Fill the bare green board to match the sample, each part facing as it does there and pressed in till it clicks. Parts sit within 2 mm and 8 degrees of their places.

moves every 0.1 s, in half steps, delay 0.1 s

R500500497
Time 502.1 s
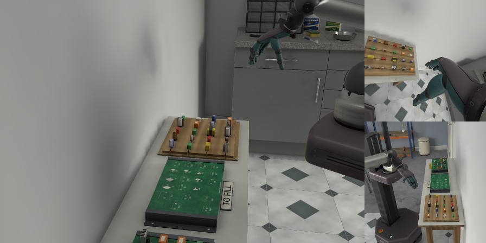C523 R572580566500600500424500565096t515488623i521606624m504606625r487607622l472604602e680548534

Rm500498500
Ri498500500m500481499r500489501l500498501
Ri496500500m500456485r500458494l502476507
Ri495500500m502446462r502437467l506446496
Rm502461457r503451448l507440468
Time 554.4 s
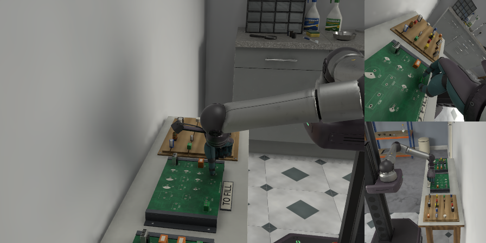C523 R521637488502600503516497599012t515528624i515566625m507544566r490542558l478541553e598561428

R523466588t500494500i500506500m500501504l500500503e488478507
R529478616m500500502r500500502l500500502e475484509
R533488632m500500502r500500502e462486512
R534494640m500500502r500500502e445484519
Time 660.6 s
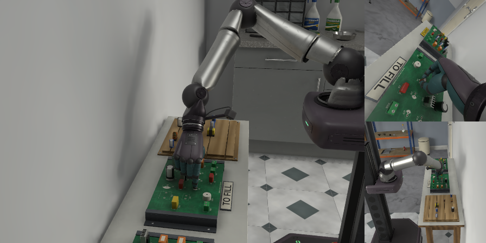C523 R508637468500600496485496401000t515536623i516558625m507545563r490543556l478541551e549536558

R502486504t502511497i502488496
R501486502t502510497i502489496
Rt501508498i501491497
Rt501506498i501494498
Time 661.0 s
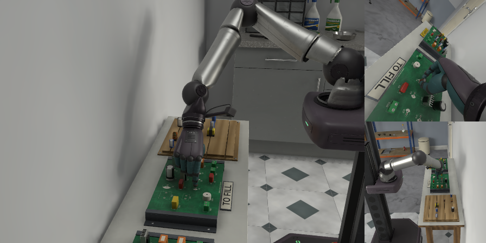C523 R508635469500600496485496401001t516535624i516557625m507545563r490543556l478541551e550535559

Rm500500501
Rr500500501
R503498501l501500501
hold
hold
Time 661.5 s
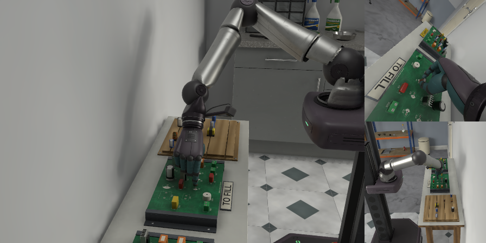C523 R508635469500600496485496401001t516535624i516558625m507545563r490543557l478541552e550535559

R504502500499498503500
R506504499500496504500
R506506499
R504506498
R504508498
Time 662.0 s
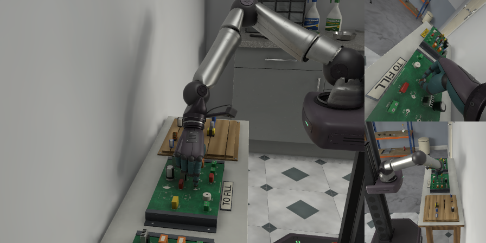C523 R508635469498600496486496401001t516535624i516558625m507545563r490543557l479541552e550535559

R502508499
R503510501
R503512501t501508498i501493498
R503514501t501509497i501491497r500500499l500500499
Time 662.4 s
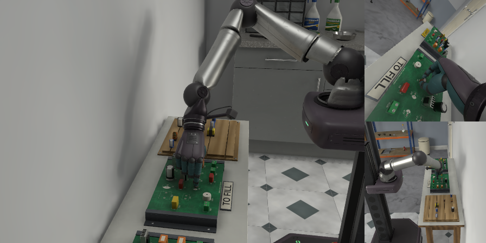C523 R508636468498600496487496401001t516535624i516557625m507545563r490543557l479541552e550536559

R503512501t501511497i501490497
Rt502512496i502488496m500500499
Rt502513496i502487495
Rt502514496i502486495
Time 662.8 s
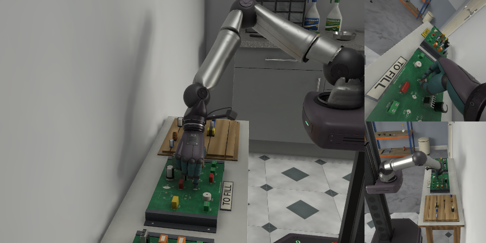C523 R508637468498600496487496401000t515536623i516557625m507545563r490543556l478541551e550537559

hold
Ri502487495
hold
R503506501
R503498501
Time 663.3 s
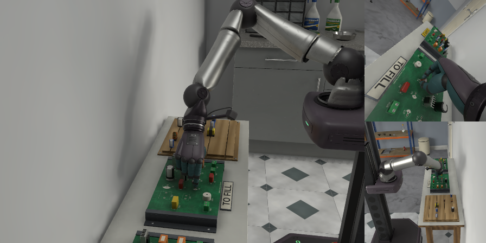C523 R508637468498600496487496401000t515536624i516557625m507545563r490543556l478541551e550537559

R503492501
R504490500
R504490498
R502490499t502510497i501491497
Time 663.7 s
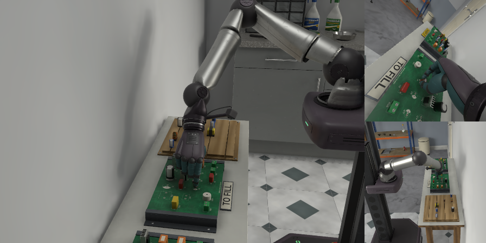C523 R508636468498600496487496401000t515536624i516557625m507545563r490543556l478541551e550536559

Rt502506498i501495498
Rm500500501
hold
R503498501t501506498m500500501r500500501l500500501
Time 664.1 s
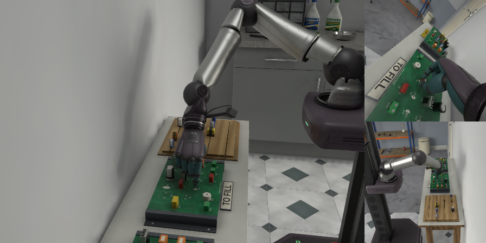C523 R508635468498600496487496401001t516536624i516558625m507545563r490543556l478541551e550535559

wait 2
R503502501499496503500
R504506500500494504500
R505510502500494504500
R504512500
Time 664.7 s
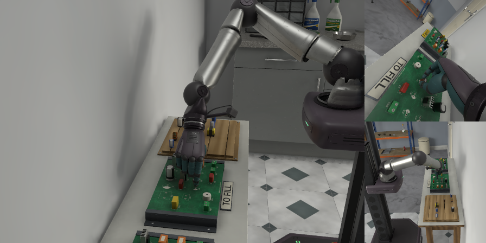C523 R508635468498600496488496401001t516535624i516558625m507545564r490543557l478541552e550536559

R503512501
R503512501
R503512501t501507498i501493498
R503512501t501509498i501491498r500500499l501500499
